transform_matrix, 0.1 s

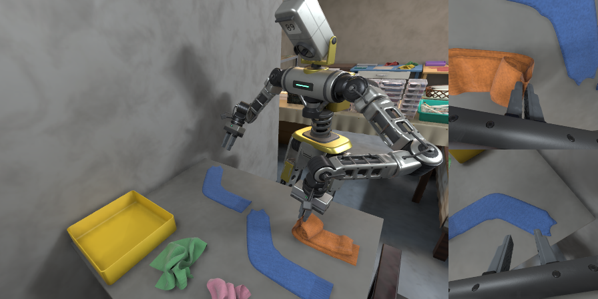R 423 -176 144, 57 5 -82, 9 -100 0, 36. L 397 329 74, 5 -16 -99, 31 -94 17, 6. Base. Camera 850 722 637, -37 -81 -45, -89 46 -8
right matrix: 0.817 0.089 0.570 0.423 0.074 -0.996 0.051 -0.176 0.572 0.001 -0.820 0.144; gripper: 0.036
left matrix: 0.949 0.310 0.052 0.397 0.314 -0.936 -0.160 0.329 -0.001 0.168 -0.986 0.074; gripper: 0.006
base: 0.000 0.000 0.000

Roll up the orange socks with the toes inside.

left matrix: 0.932 0.350 0.098 0.387 0.364 -0.897 -0.252 0.348 0.000 0.270 -0.963 0.081; gripper: 0.007
